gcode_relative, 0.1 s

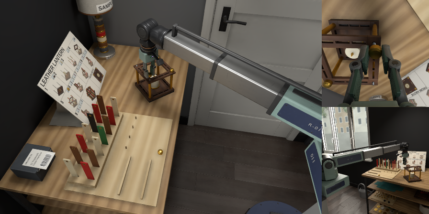R 814 -401 190, 0 0 -100, 68 73 0, 22. Base. Camera 604 458 917, 12 -66 -74, -98 -19 1

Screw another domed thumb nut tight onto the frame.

G91 G1 X0.0 Y-0.8 Z-2.3 A0.0 B0.0 C0.0 S11.6
